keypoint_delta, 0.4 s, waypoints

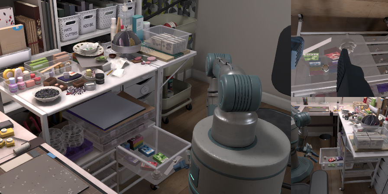R 174 1099 1391, -63 71 33, -69 -32 -65, 63. Camera 1185, 1 45 89, 100 -2 0

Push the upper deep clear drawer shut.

R498500500500500500500500500
